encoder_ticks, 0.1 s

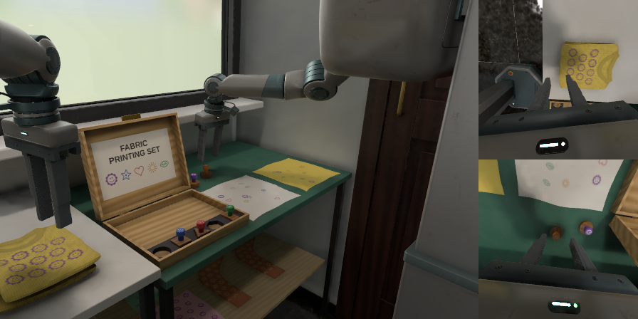R joints 48 16 -51 61 39 -80 28, 738 -176 92, 16 1 -99, -7 100 0, 60. L joints 41 78 -68 122 68 -73 -28, 407 444 203, 0 0 -100, 96 27 0, 40. Torso joints 857. Base. Camera -194 602 502, 66 -67 -33, -70 -71 3
2589,2232,1470,2741,2497,1143,2363,60,2516,2933,1276,3439,2817,1212,1724,40,857,0,0,2048

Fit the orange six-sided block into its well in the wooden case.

2589,2223,1469,2708,2488,1174,2352,60,2516,2933,1277,3440,2817,1213,1724,40,857,0,0,2048
